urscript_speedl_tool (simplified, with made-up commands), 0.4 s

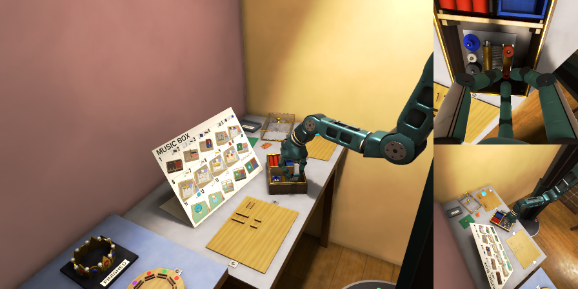R 222 684 936, 0 100 0, 86 0 -52, 14, tips 0 -15 152, 14 8 152, -13 7 151. Base. Camera 734, -5 48 87, 99 10 0

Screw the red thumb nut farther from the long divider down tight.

speedl(in_tool([0.000, 0.002, -0.004, -0.02, -0.01, -1.81]), a=5)
rq_move(219)
set_thumb([0.000, -0.005, 0.000])
set_index([0.002, 0.002, 0.001])
set_middle([-0.003, 0.001, 0.001])
set_base([0.000, 0.000, 0.000])
